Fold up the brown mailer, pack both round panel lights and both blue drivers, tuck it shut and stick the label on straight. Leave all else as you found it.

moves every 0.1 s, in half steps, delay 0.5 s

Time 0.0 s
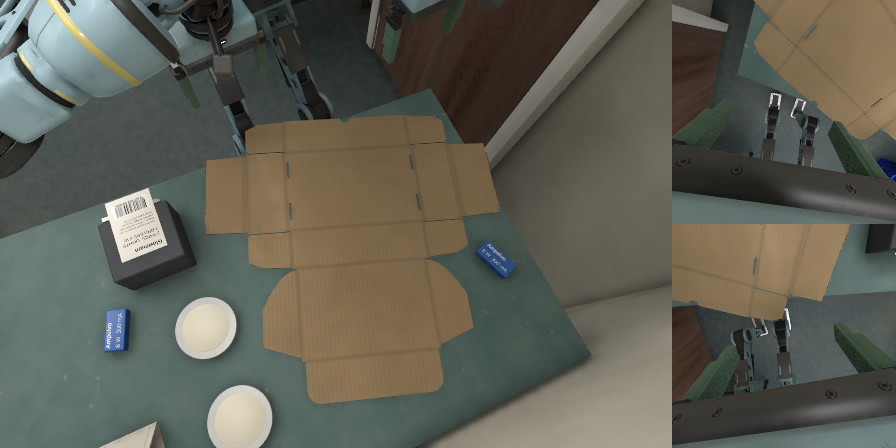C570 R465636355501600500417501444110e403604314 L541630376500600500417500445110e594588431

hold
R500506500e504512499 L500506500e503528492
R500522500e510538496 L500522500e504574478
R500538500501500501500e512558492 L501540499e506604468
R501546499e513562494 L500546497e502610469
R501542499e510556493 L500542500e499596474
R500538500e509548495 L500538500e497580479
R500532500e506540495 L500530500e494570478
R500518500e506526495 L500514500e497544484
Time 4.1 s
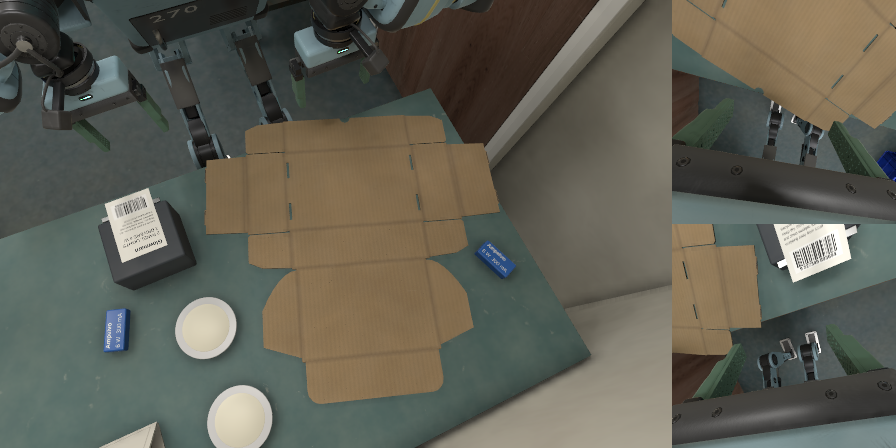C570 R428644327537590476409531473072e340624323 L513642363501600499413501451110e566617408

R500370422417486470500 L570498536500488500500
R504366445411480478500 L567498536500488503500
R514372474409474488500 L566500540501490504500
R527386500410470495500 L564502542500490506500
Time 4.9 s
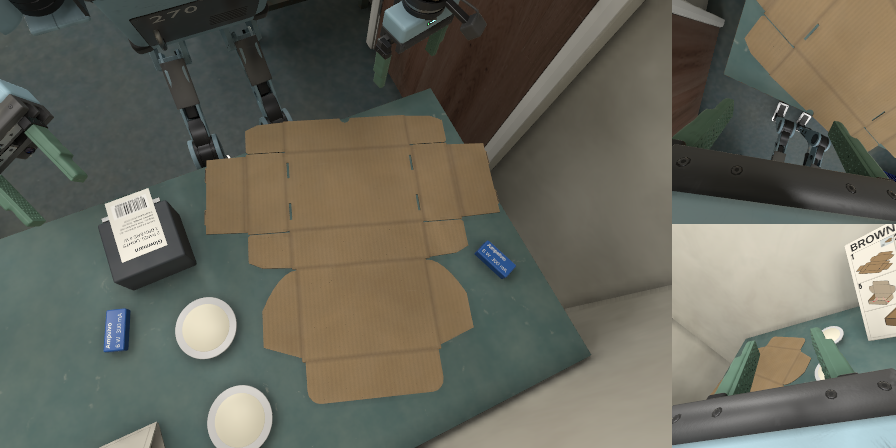C570 R431599291576505435436519426060e319627340 L542642377499600499422499437110e577613442

R532490530464480508500 L527512500501504510500
R534494532464482508500 L527512500501504510500
R527496527471486507500 L523510501500504508500
R512498513487492504500 L511504501501502504500
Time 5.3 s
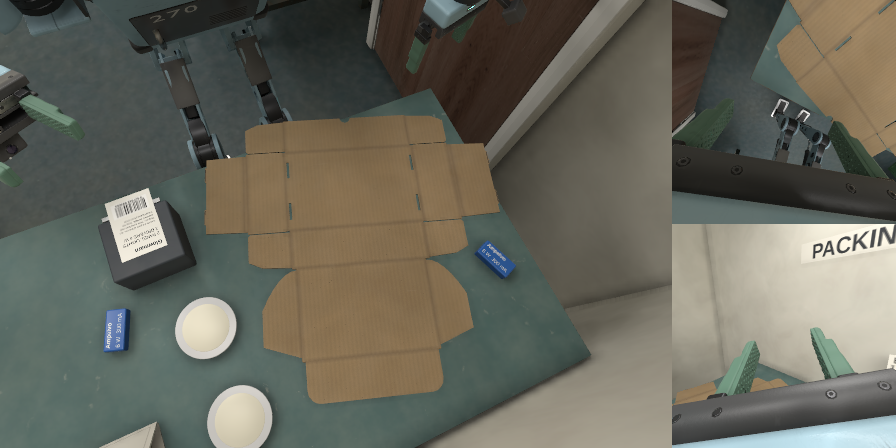C570 R441583299589478461455468416060e322625337 L555643384492600498425493434110e577617455

hold
R499500499500500500500
hold
hold
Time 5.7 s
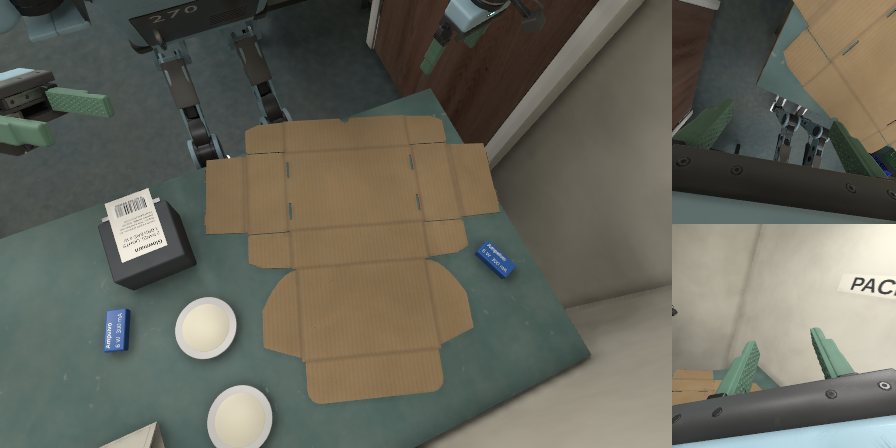C570 R448582306595476480469443423060e324619335 L561646384484599499424487437110e577618457

hold
Re499494501 Le500502500
hold
hold
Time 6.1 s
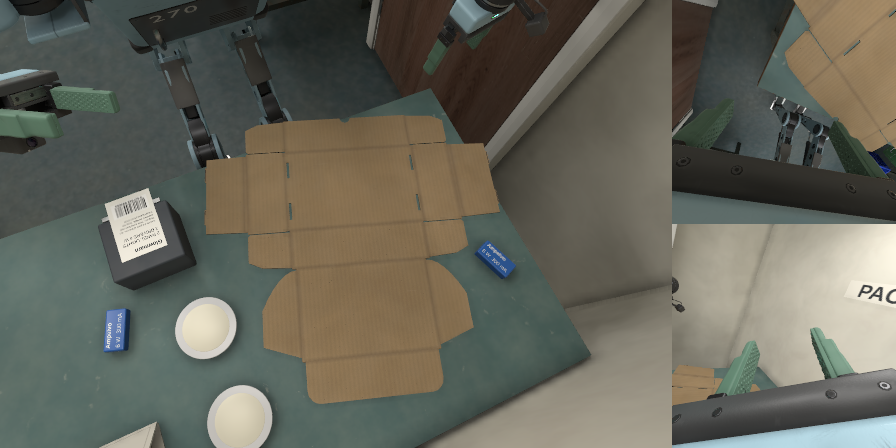C570 R448582306595475481470443424060e324618335 L561646384484599500424488437110e577618457

hold
Re500498503
Re501496501
Re499496501 Le500496506
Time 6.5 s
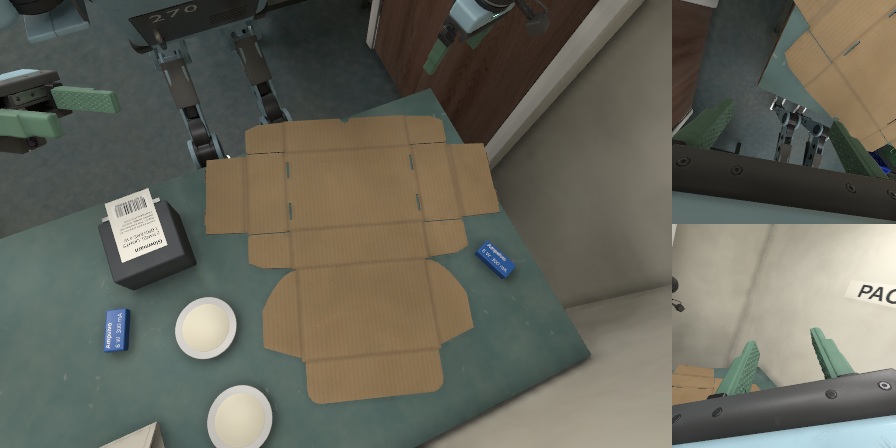C570 R448581306595476481470443424060e324617336 L561646384484599500424488437110e578618457

Re500494503
R500498500e499496501
Re500498500
R503498503499500499464 L499500499
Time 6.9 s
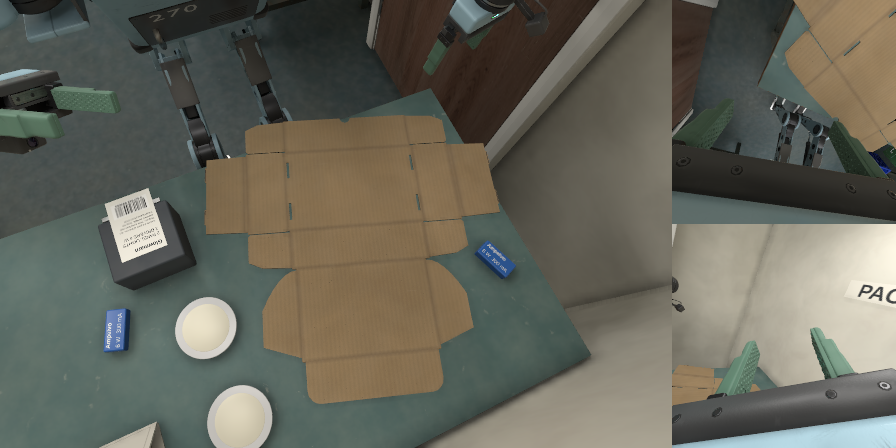C570 R448582306595476481470443424060e324617336 L561646384484599500424488437110e578619457

R524494521485490498500 L495504486501504499500
R550492541470480497500 L492510470503510500500
R563490549463476495500e558518456 L491512460504514499500
R567494563458472495500e569528451 L490512456504514499500e499492445
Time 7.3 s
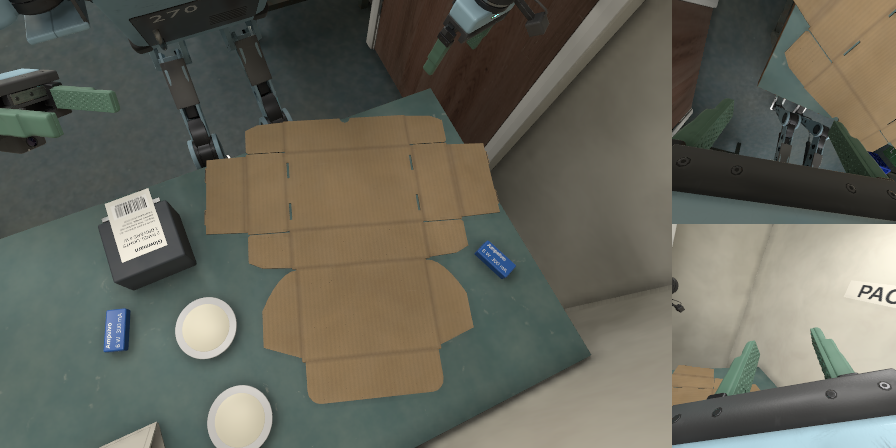C570 R448582306595476481470443423060e324616336 L561646384484599500424488437110e577618457

R579508591446464497500e598560442 L485512444506518497500e497490430
R586526614441458500500e614564444 L482514432507522499500e493494417
R593550637430450503500 L481518428509524498500e486496413
R583570638432450505500 L484522428509524498500e482486417
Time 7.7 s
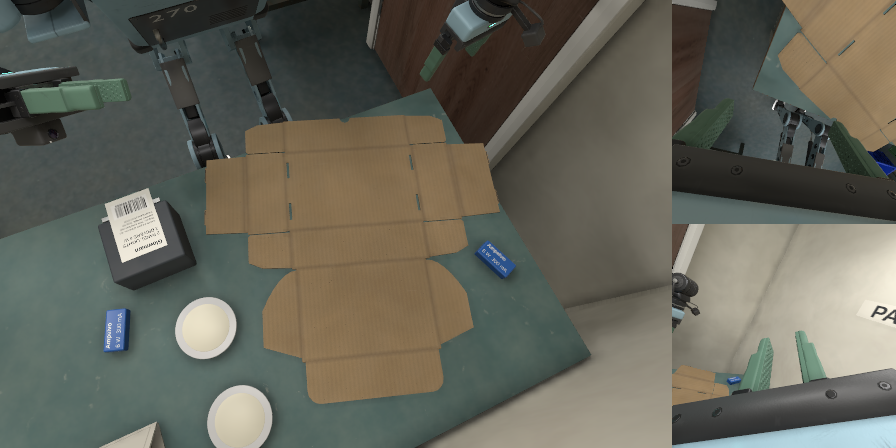C570 R457580313596471497477430432024e331619329 L559647379485599503420489441110e578618450

R563580627436452506500 L484518431506522497500e478480418
R548594616439454509500 L480514432506522497500e472484421
R541608606438456512500 L478518431506524497500
R536618591437456516500 L481520431506522497500
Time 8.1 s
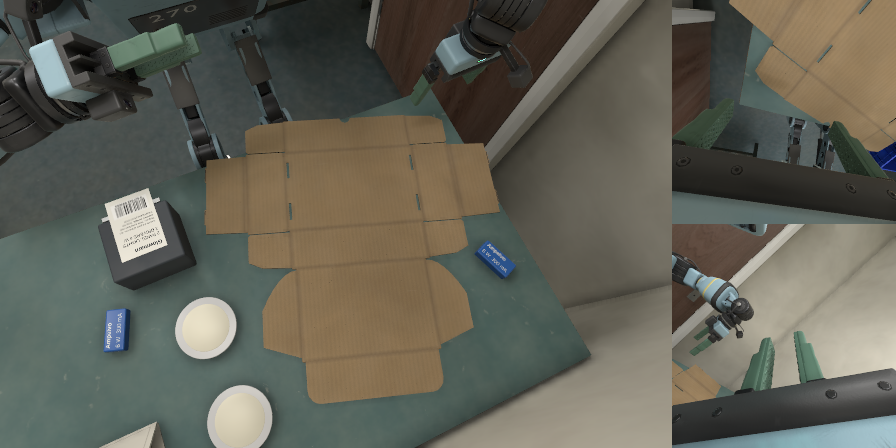C570 R477587340588481543496405468024e354629318 L555651363487598512410494456110e576617433

R531630577434454519500 L480520432507520496500e456488421
R525636558431456522500 L474520435506520497500e452488425
R519642536428458524500 L467522436504518499500
R518644514422458527500 L459526443504512499500
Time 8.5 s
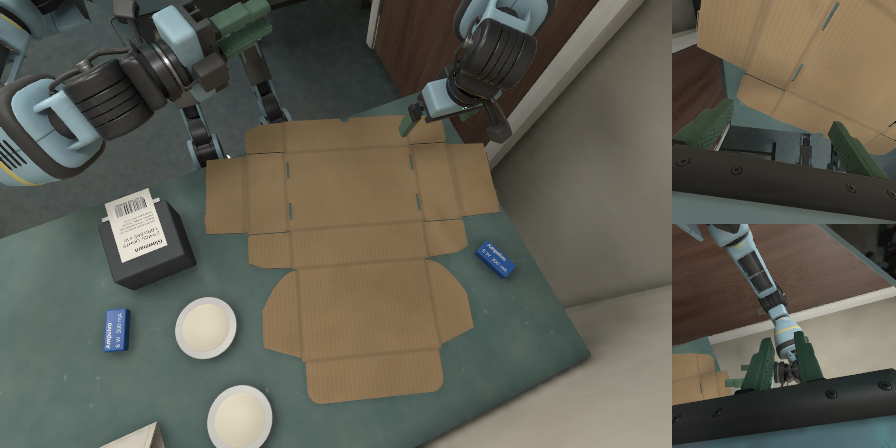C570 R487609365568515572506401515024e375628314 L551655348492598519404497473110e570614415

R518636487419462527500 L452528452501506499500
R519620464416466527500e599428548 L450528462
R524600446414470524500 L458522474499502499500
R527574438418474520500 L470516484
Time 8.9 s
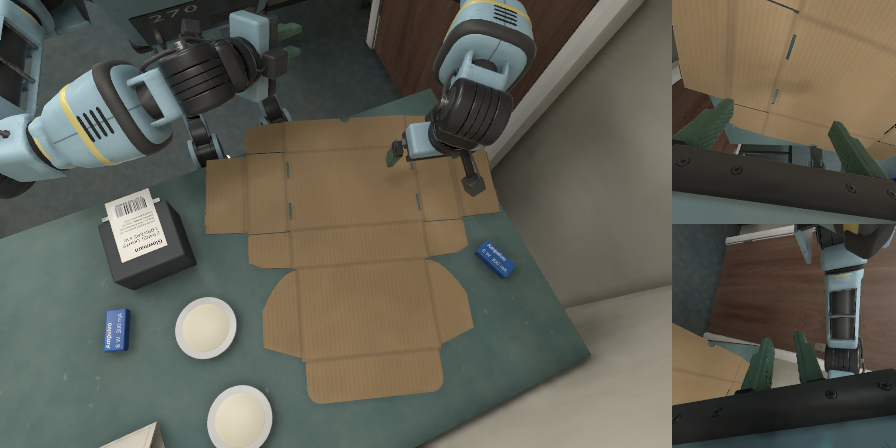C570 R492636375540558571508420560024e397620315 L545659335495597525401499485110e559613398

R526544445434482516500
R518520460456490510500
R510506481479496503500
R502502496 L499500499
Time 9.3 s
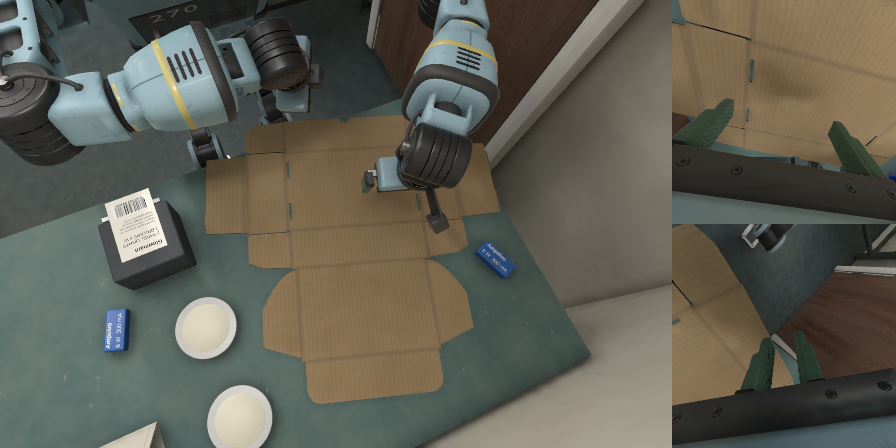C570 R496662368510596528497472596024e419606325 L535664326497597526401500488110e550615388

hold
hold
R499522501 L499528499
R496544501 L497554494501500501500
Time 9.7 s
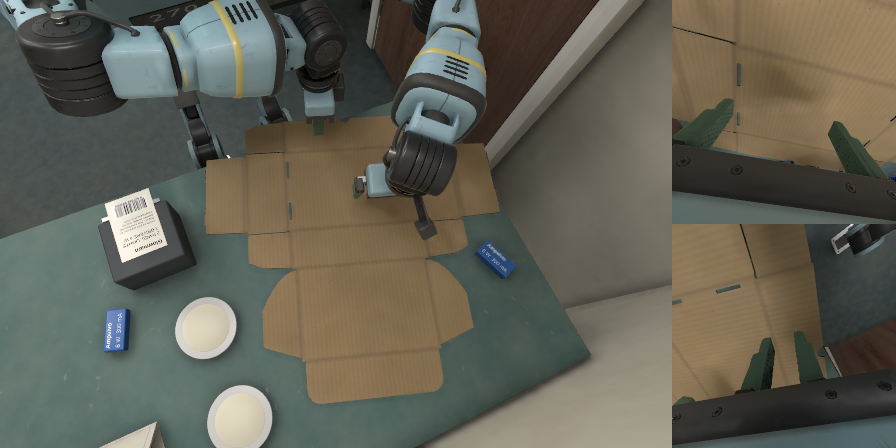C570 R501669360500600493488507599024e430600334 L534666325497597525401500488110e549616387

R493554501 L497568494
R493548498 L497562494
R496540501 L497548497
R499530501 L499532499
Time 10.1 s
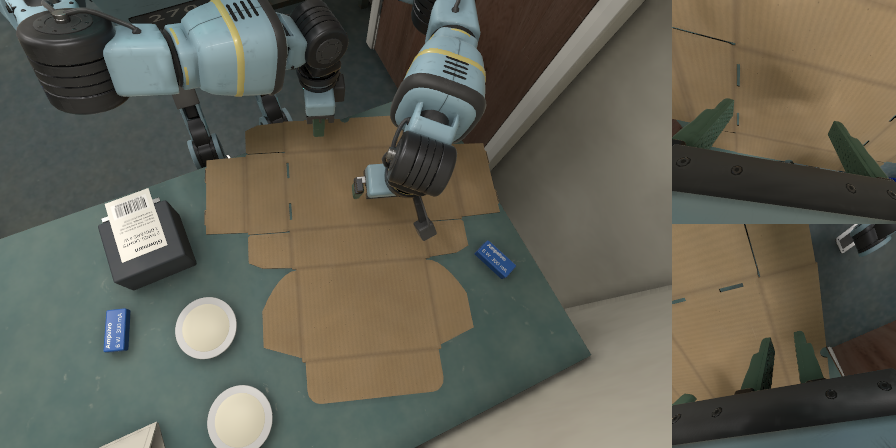C570 R500672360500600493488507599024e430600334 L533670325497597526401500488110e549617387

R500524500 L500528500
R500526500 L500536500
R500528500 L500538500
hold
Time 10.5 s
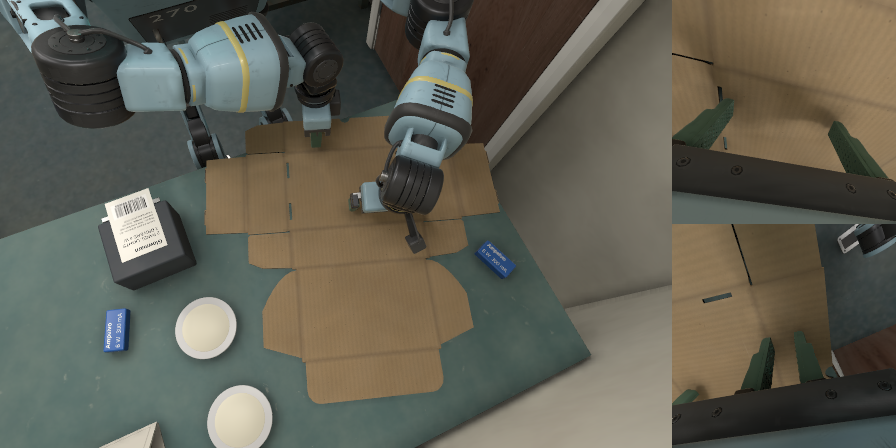C570 R499682360501600493488507599024e430606333 L533681324497596526401500488110e548624386

R495528497501496501500 L498538504503496500500
R486528494501492501500 L497538505503492500500
R478528490499488501500 L494538508503486500500
R467528487497486503500 L491538514503482500500
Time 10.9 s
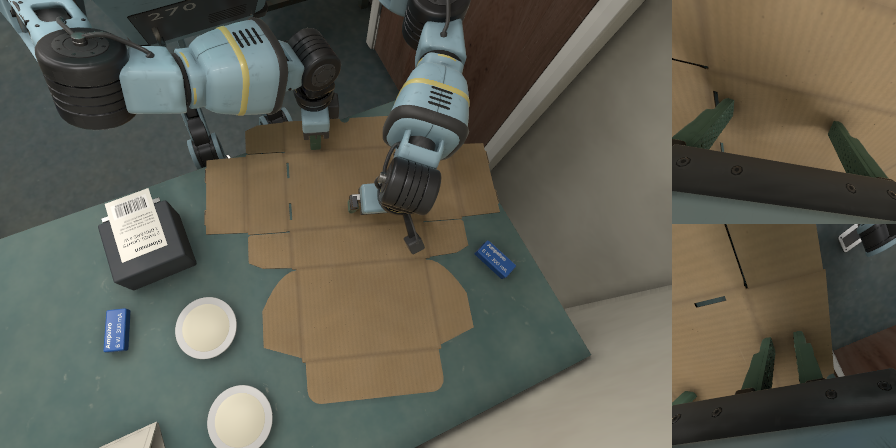C570 R499682360501600493489507599023e430607333 L533681324497597525401500488110e548624386

R464528484497484505500 L491538514504478502500
R466530483497482505500e481500488 L491538514506478500500
R467528481498482504500e481500488 L491538514504478502500e512514511
R467528481497484505500 L492538515504478502500
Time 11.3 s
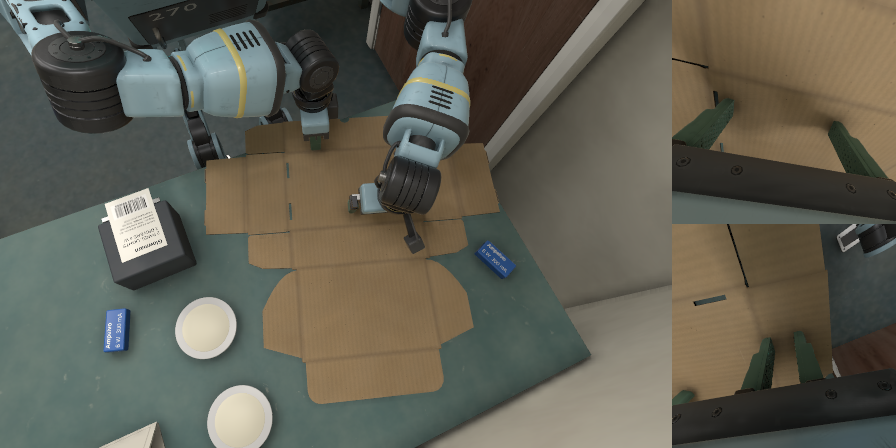C570 R498682360504600494484506599024e428607331 L532681324496597524401500486109e549624386

R471530480496486504500 L494538511504480502500
R477528483496488504500 L495538510504484502500
L497538508
hold
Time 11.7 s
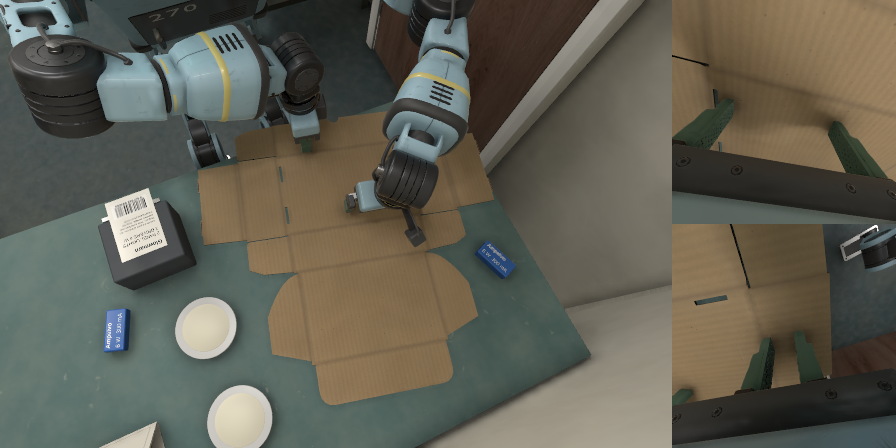C570 R492682358504600495472506596025e423605328 L530681326494597523403500474109e551624388

hold
R487524485497494505500 L501530507507488502500
R485522484497492505500 L502522509507486502500
R487522482496492504500 L504520510504486502500
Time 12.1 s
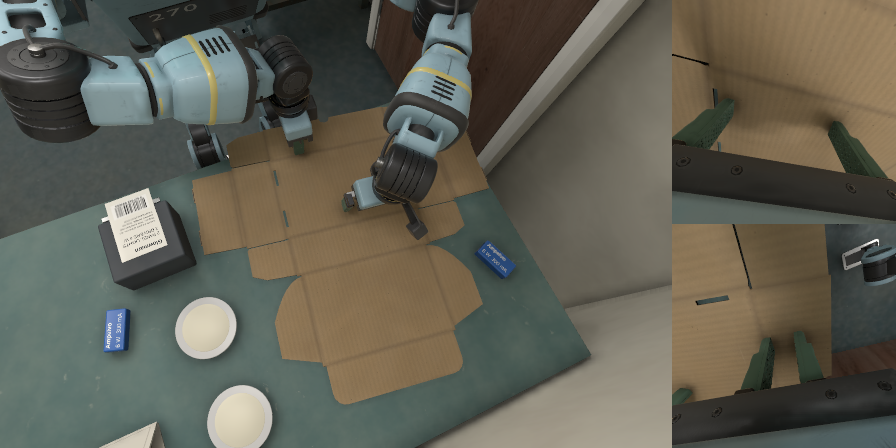C570 R490682357505600495467506594025e420605326 L529681327493597522405500469109e552624389

R490522482494492503500 L505520512504486502500
hold
R495518488
R495500494
R497480503497500503503 L504520504
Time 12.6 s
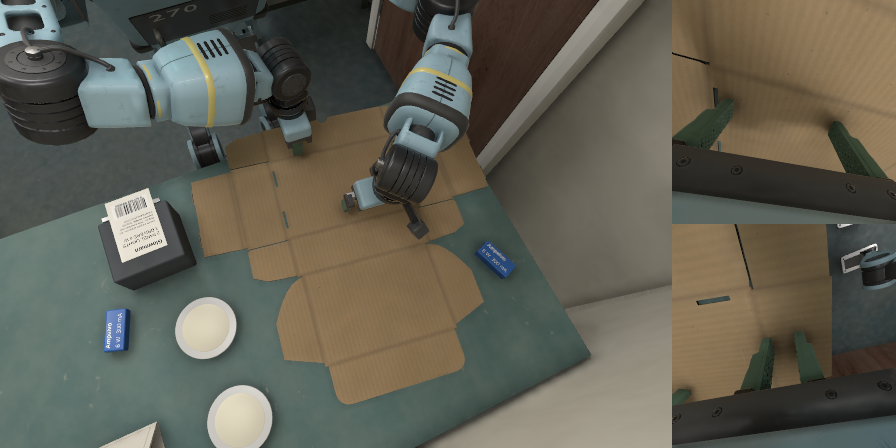C570 R488682356504600496463505593025e419605326 L529681328491597523406500465109e553624390

R503472527497502500503 L503522503503498500500
R509478546497504500513 L501522501501502501500
R517492546497506500500 L500524500501504501500
R524502535500506500540 L499524499503506500500
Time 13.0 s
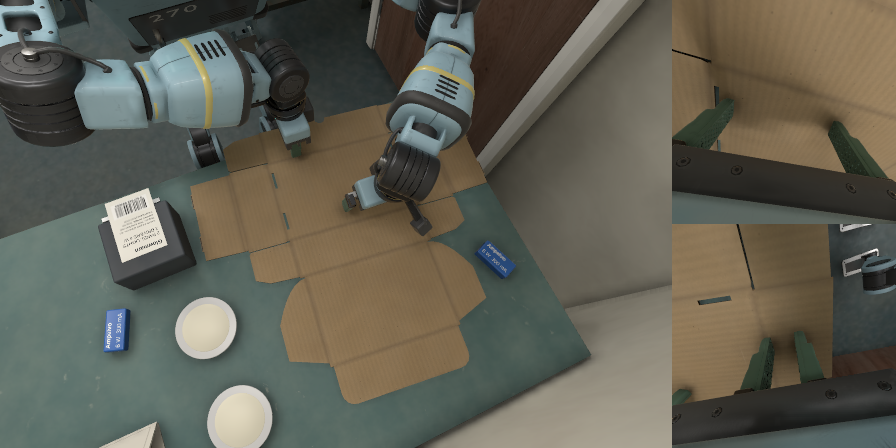C570 R488682355503600495462506592025e419605326 L529681328490597523407500463109e553624390

R525508513500504500540
R523512493499500499532
R515510489
R506504495500500500500 L499524499500506500500
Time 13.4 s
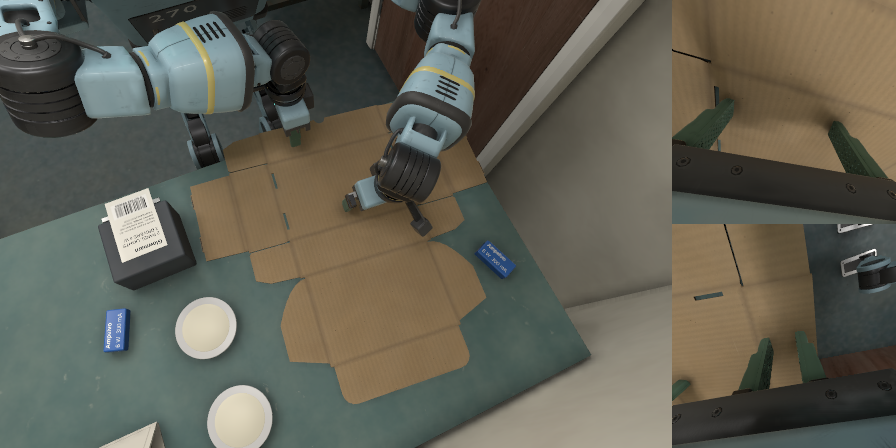C570 R488677362503600493464508593034e423601329 L529681328490597523407499463109e553624390

hold
hold
hold
hold
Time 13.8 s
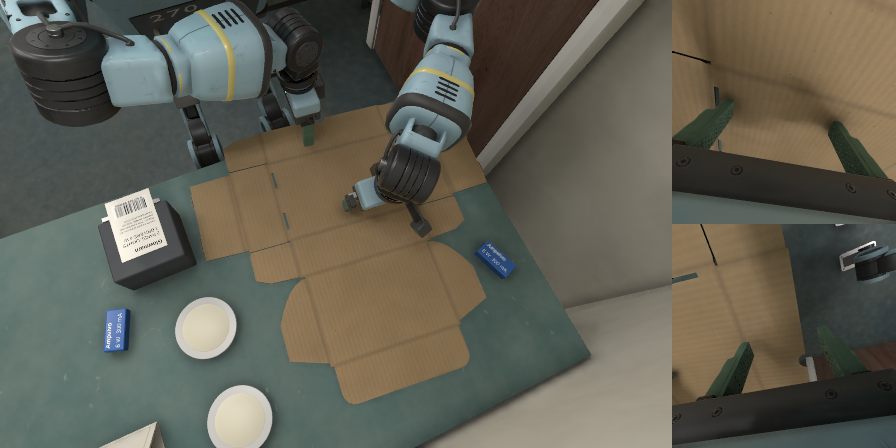C570 R493679364504600492465509593086e427603331 L529681328490597524407500464109e552624390

R502502496 L499524499
R503504495
hold
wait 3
Re496526490
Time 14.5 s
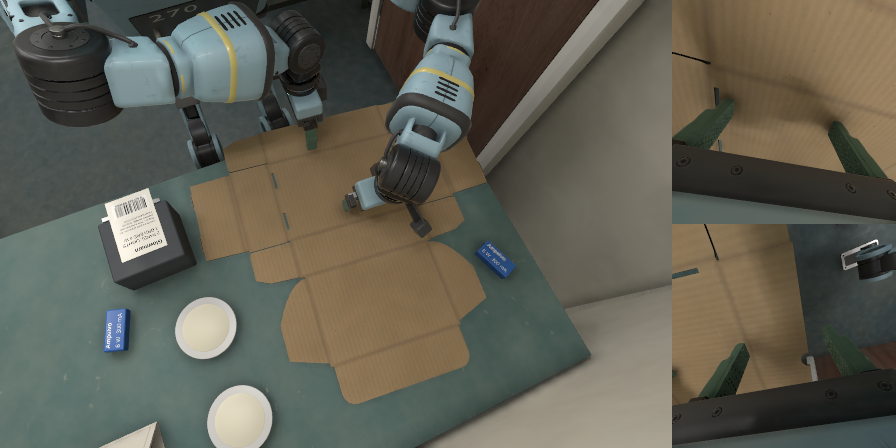C570 R494679364503600492466509593086e427603331 L529681328490597524407500464109e552624390

Re497548484
Re494554484
R502502496500500500475e494552487
R501514499489502497500e507538499 L499526499
R504528502471504491500 L499530499
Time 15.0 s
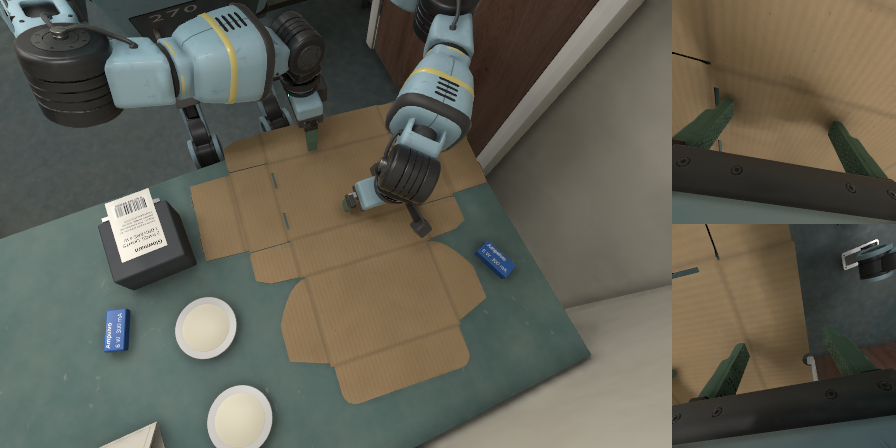C570 R494679364503600492466509593086e427605331 L529681328490597524407500464109e552624390

R507528499460504488500
R509510486456502483500 L500532500
R507492481465500488500
R505478485485500495500
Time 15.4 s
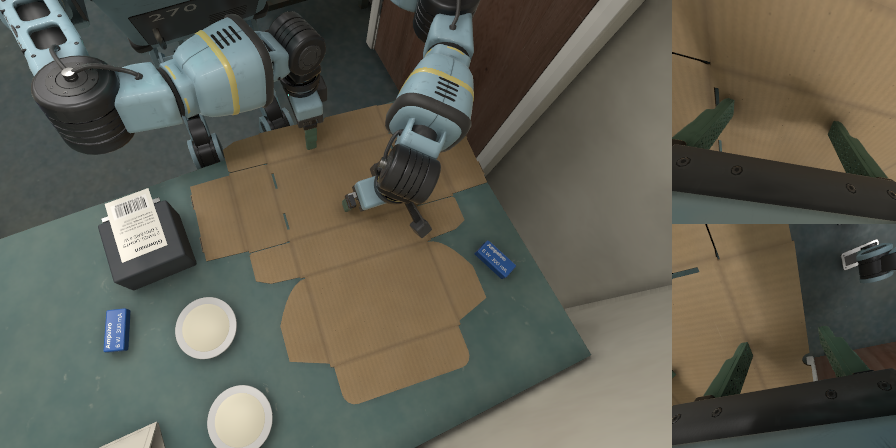C570 R494680364505599488466512593063e427615328 L529681328491597524407500464109e552624390

R505472485
R507464481503502500500
R510460475
R510460472496500498500 L499532501
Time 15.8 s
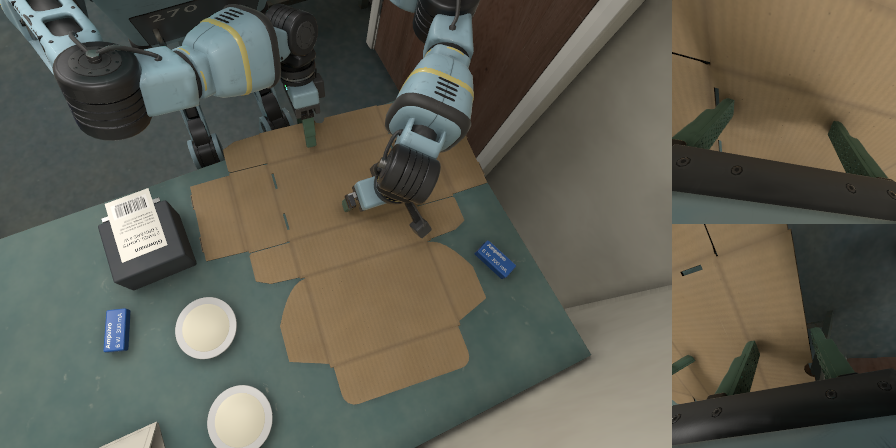C570 R495682363514591460471543586061e433611334 L529681328491597524407500464109e552624390

R513456464485500495500
R517452453476500492497
R522460440471502489500
R525480429465502488471
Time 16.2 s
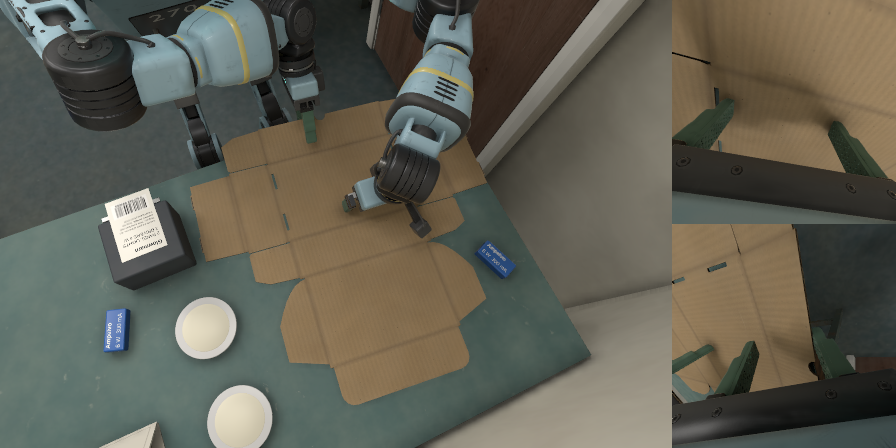C570 R496674361514590460471543586062e431607333 L529681328491597523407500464109e552624390

R524504428471500491500
R522526435482500495500e501506499
R517532447e502514496
R512532462496500498500e502514496
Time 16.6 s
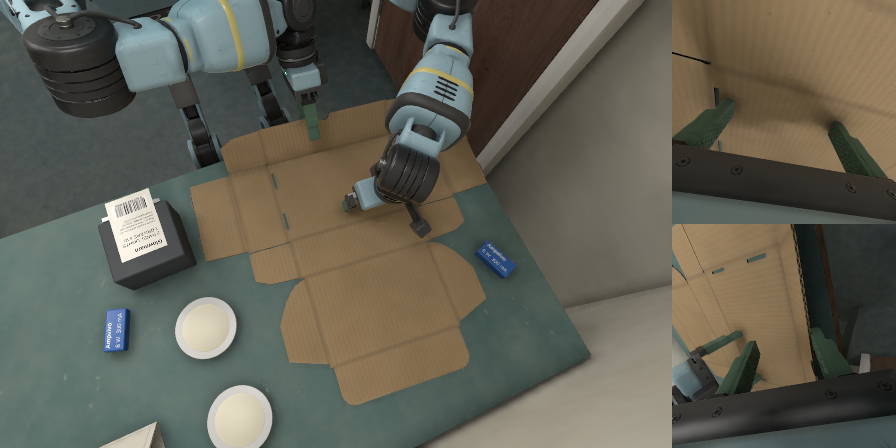C570 R499665352519581444475559577053e430600334 L529681328491597523407500464109e552624390

R509530474
R508532479
R507538478
R508546476
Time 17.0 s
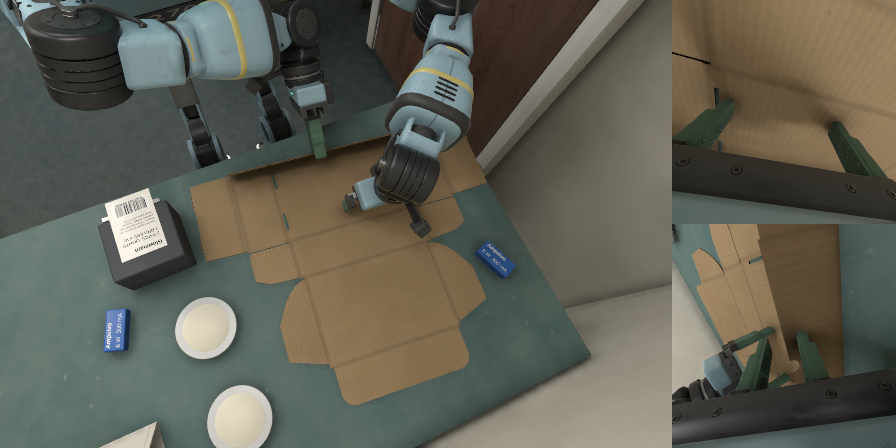C570 R503669340522573435477569569031e431601335 L529681328491597523407500464109e552624390

R508546476
R507542481
hold
hold
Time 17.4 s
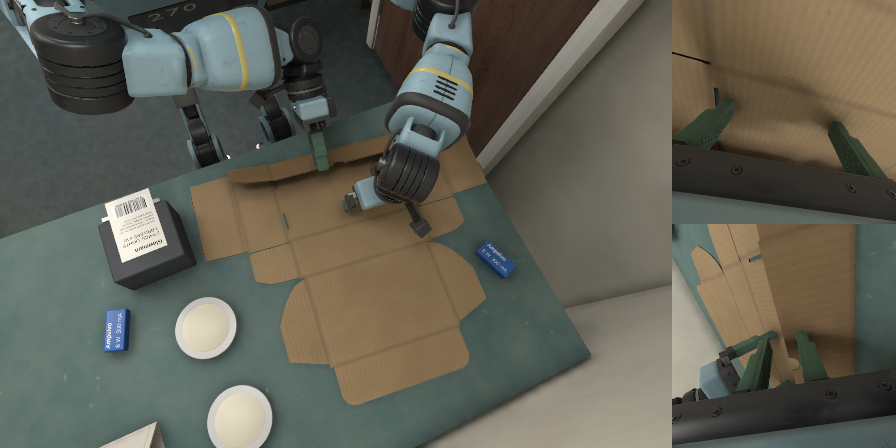C570 R503671339523572434478570568029e431603335 L529681328491597523407500464109e552624390

hold
hold
hold
hold
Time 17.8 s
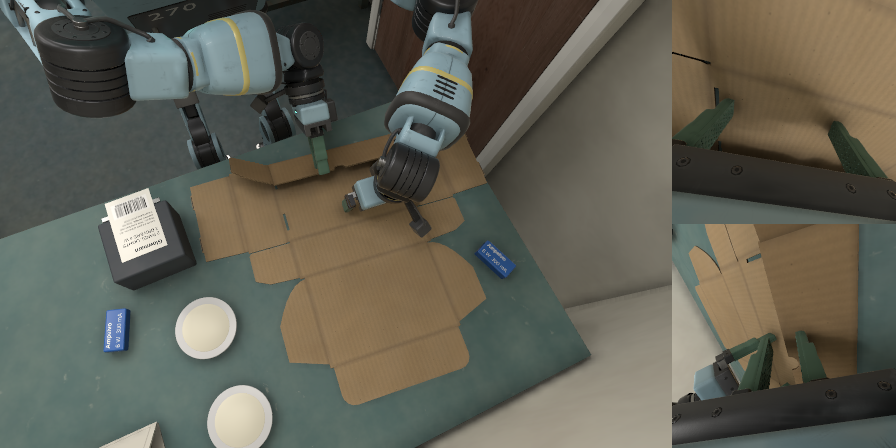C570 R503672338523571434478570568028e431604334 L529681328491597523407500464109e552624390

hold
hold
hold
R503520492
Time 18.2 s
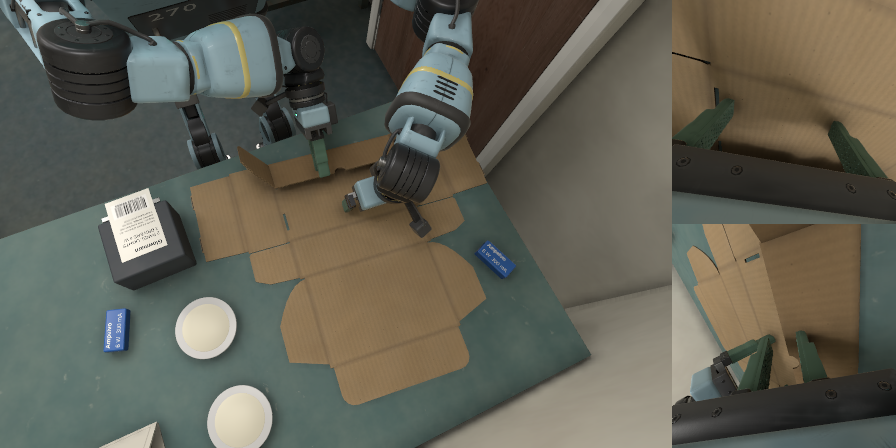C570 R504674337523572434478570568029e431604334 L529681328491597523407500464109e552624390

hold
hold
hold
hold
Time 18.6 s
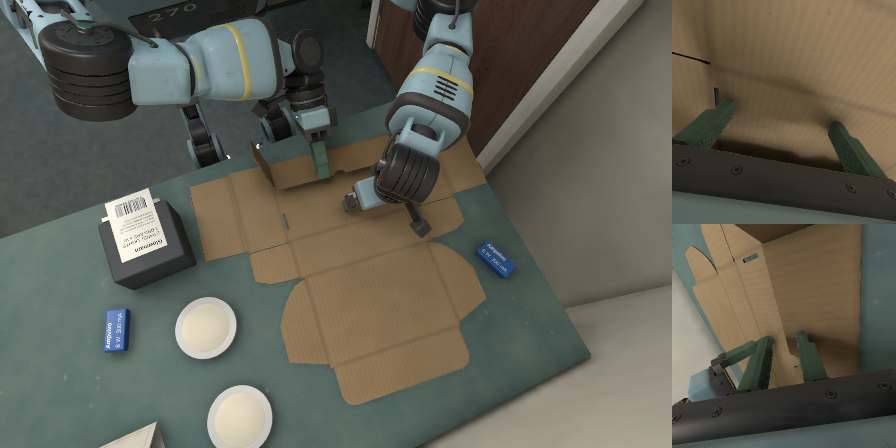C570 R504674337523571434478570568029e431605334 L529681328491597523407500464109e552624390

hold
R492482515508498503500
R482448540517494504497
R470434559531488502500
R460442560541484501487
R452468554548482500500
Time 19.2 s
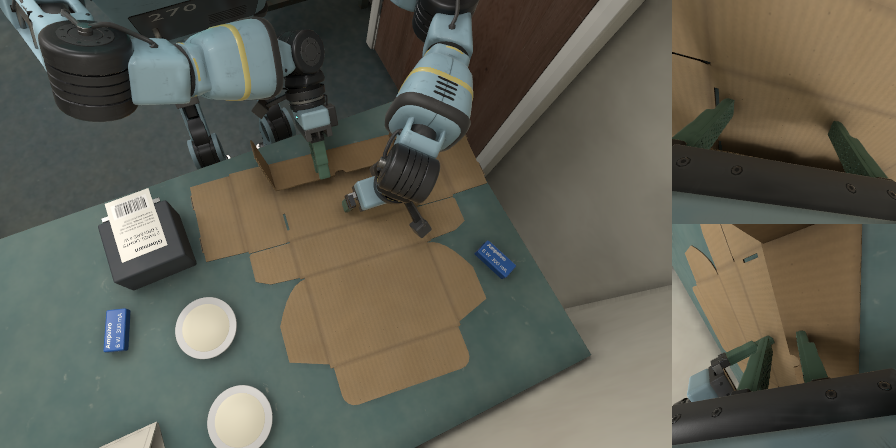C570 R504674337523571434478570568029e431605334 L529681328491597523407500464109e552624390

R449496548551484497494
R445508544554484494500
R441516536554482494492e406554452
R432528523553480493500e388566456
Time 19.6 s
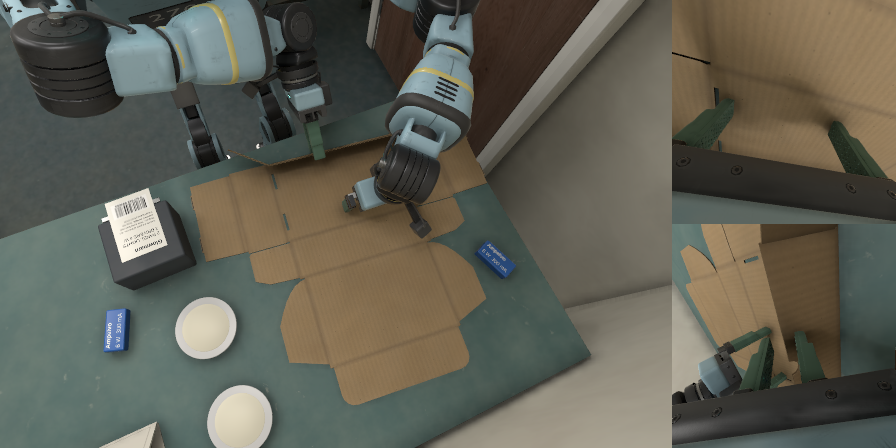C570 R499663347525582448472558577020e422598330 L529681328491597523407500464109e552624390

R424540511551480491500
R418548501550480490500
R415550493544484490500
R421534474522498491500
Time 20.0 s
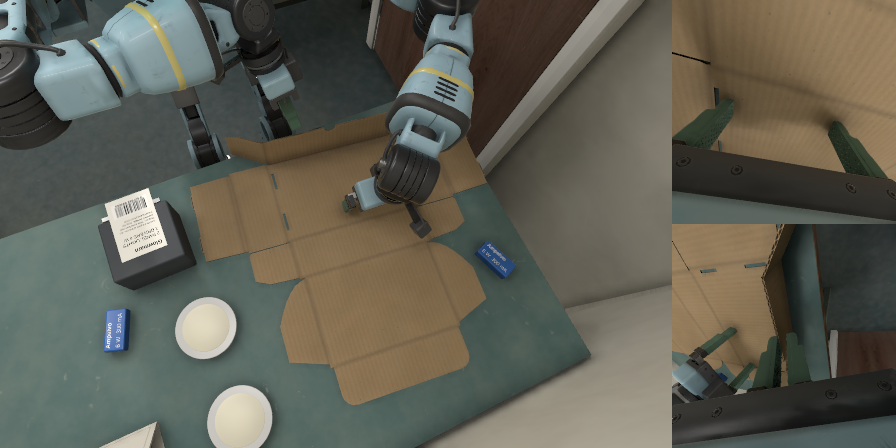C570 R485662358533594490461523589000e404607319 L529681328491597523407500464109e552624390

R435514454497514497526
R465506434489524499500e438486512
R501506424489526499540
R539504436494520500540
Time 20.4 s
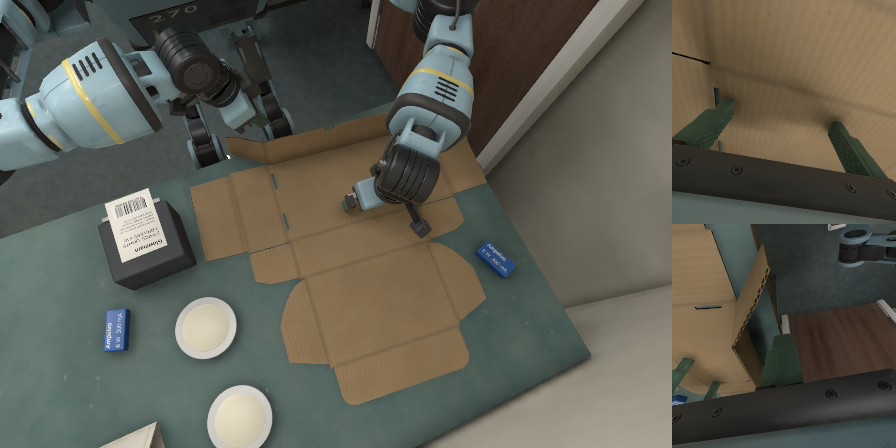C570 R467672359539588528449495586000e375626314 L529681328491597524407500464109e552624390

R569502460501512501540
R584500483503506503540
R584502497501502501460
R569502508500500500460
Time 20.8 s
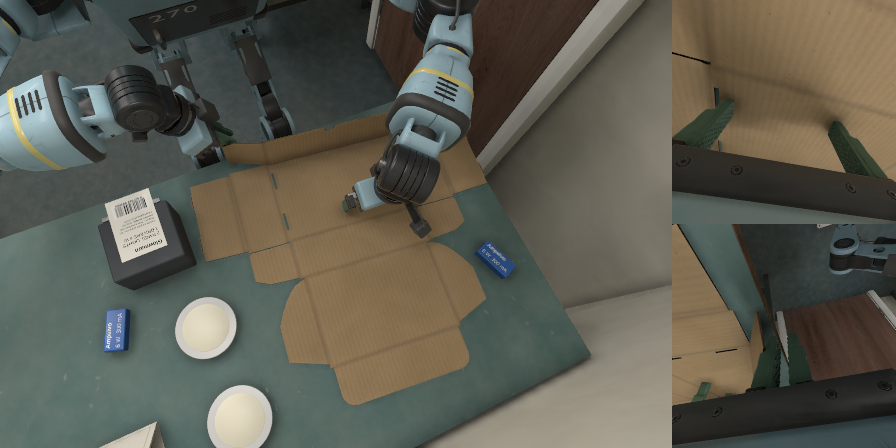C570 R459673347544588517462501593032e360626316 L529681328491597523407500464109e552624390

R550502517500500500460e557492500
R540502518499500499460
R536502513499500499466
R532502509
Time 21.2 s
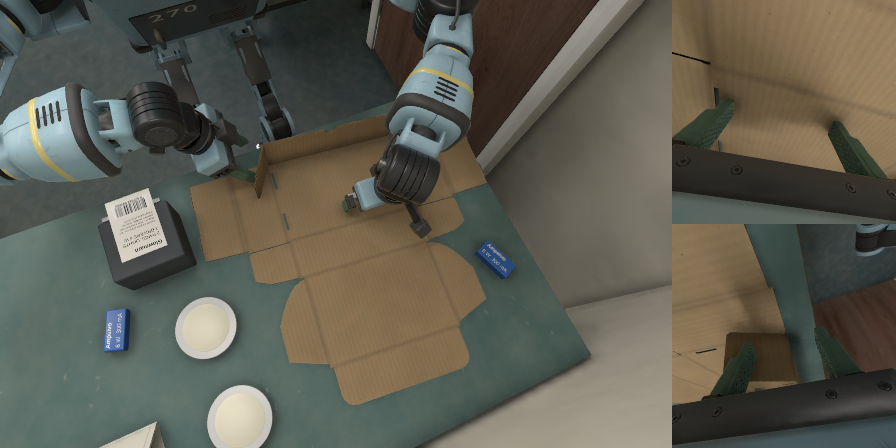C570 R473673343544588516468499595082e376626314 L529681328491597524407500464109e552624389

R528502504500500500486
R517502501
R509502498501500499540
R500502494501500499540
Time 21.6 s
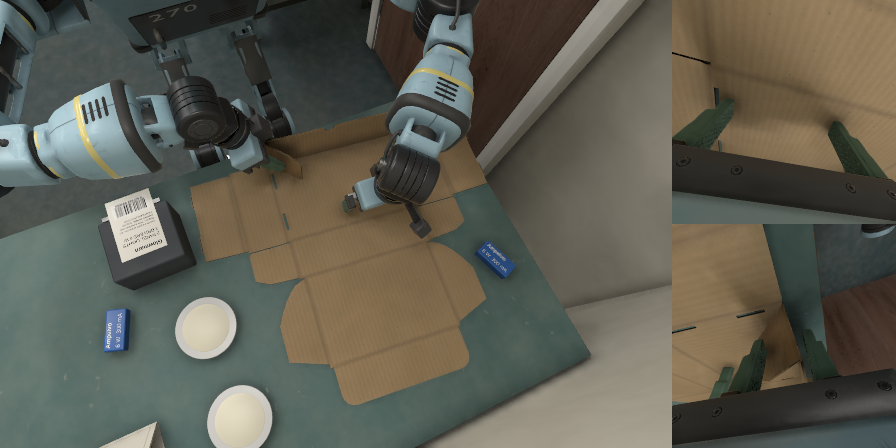C570 R484673347544588515468500595023e386625314 L529681328491597524407500464109e552624389

R486504491501500499540
R464502484501500499540
R446500479500500500540
R433492474500500500540
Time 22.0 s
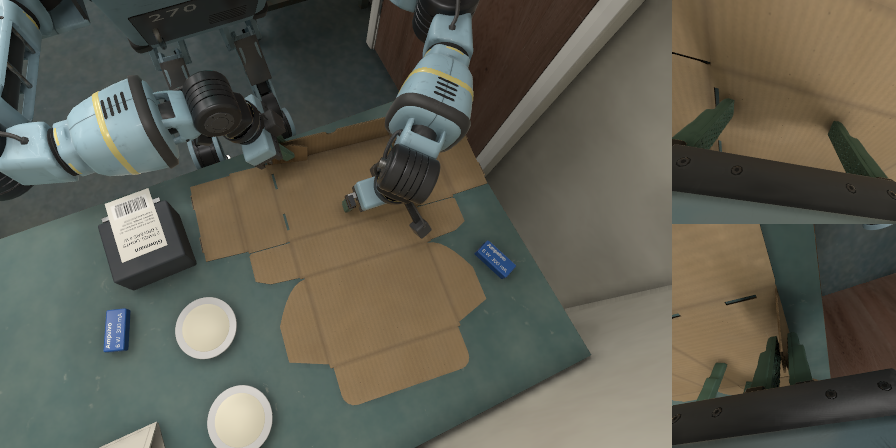C570 R487673348544589515468500595012e390625314 L529681328491597523406500465109e552624390

R428484468499496501540e419486503
R446480449487474501537
R471480432477452502520
R483480424473442503500
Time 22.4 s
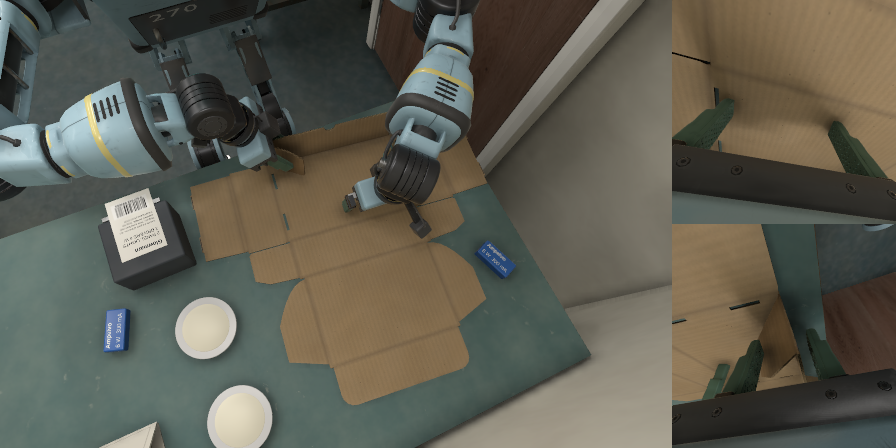C570 R482673345545588515468500595050e381626314 L529681328491597523406500465109e552624390

R487482423470440503497
R496490426471438504500
R507498427474438507500
R519506429475438509500e553490496
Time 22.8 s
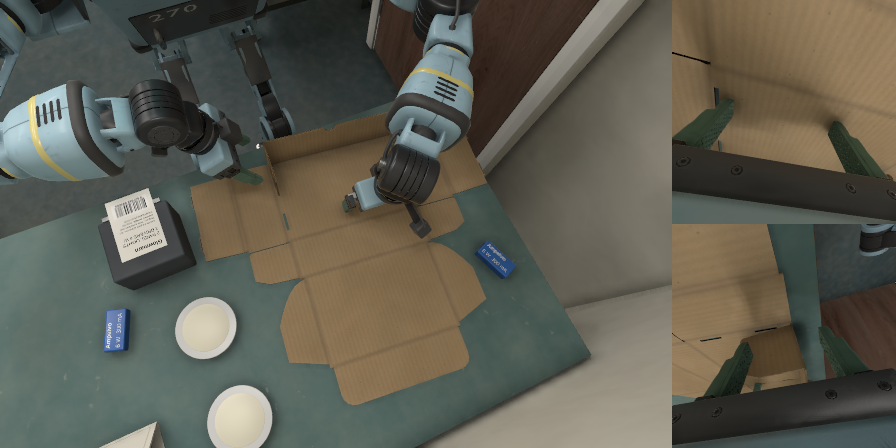C570 R469669337543589515456506590091e369623314 L529681328491597523406500465109e552624390

R528514432480438510500e562486498
R533516432479438513500e571490501
R535518431478438512500
R533520432478438512500
